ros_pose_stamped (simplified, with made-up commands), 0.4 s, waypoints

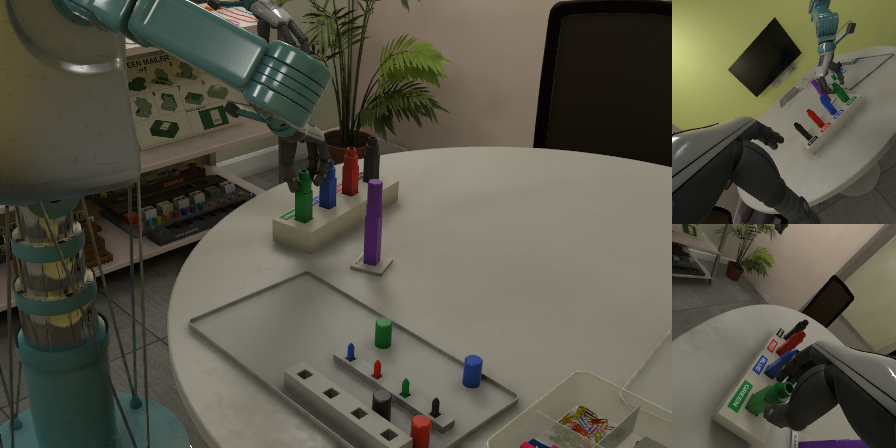R 396 -238 123, -1 -1 -100, 98 20 -1, 35, tips 15 21 124, 22 72 125, 4 72 126. L 592 103 234, 4 -26 -97, -17 95 -26, 96, tips 15 12 123, 21 -106 124, 4 -106 125. Base. Camera -444 -1375 747, 56 69 -45, 78 -62 2
right_pose: {position: {x: 0.3963, y: -0.2380, z: 0.1227}, orientation: {x: 0.634, y: 0.773, z: -0.009, w: 0.000}}
right_gripper: {position: 0.0352}
right_thumb: {thumb_x: 0.0152, thumb_y: 0.0215, thumb_z: 0.1242}
right_index: {index_x: 0.0218, index_y: 0.0716, index_z: 0.1253}
right_middle: {middle_x: 0.0037, middle_y: 0.0719, middle_z: 0.1256}
left_pose: {position: {x: 0.5916, y: 0.1028, z: 0.2340}, orientation: {x: -0.085, y: 0.988, z: -0.131, w: 0.010}}
left_gripper: {position: 0.0960}
left_thumb: {thumb_x: 0.0152, thumb_y: 0.0120, thumb_z: 0.1231}
left_index: {index_x: 0.0212, index_y: -0.1057, index_z: 0.1242}
left_middle: {middle_x: 0.0041, middle_y: -0.1062, middle_z: 0.1253}
base: {forward: 0.0000, left: 0.0000, turn_left: 0.000}

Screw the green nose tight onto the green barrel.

right_pose: {position: {x: 0.3955, y: -0.2381, z: 0.1235}, orientation: {x: 0.361, y: 0.933, z: -0.004, w: -0.003}}
right_gripper: {position: 0.0355}
right_index: {index_x: 0.0208, index_y: 0.0724, index_z: 0.1253}
right_middle: {middle_x: 0.0037, middle_y: 0.0721, middle_z: 0.1256}
left_pose: {position: {x: 0.5917, y: 0.1028, z: 0.2339}, orientation: {x: -0.085, y: 0.988, z: -0.131, w: 0.010}}
base: {forward: 0.0002, left: 0.0001, turn_left: 0.000}
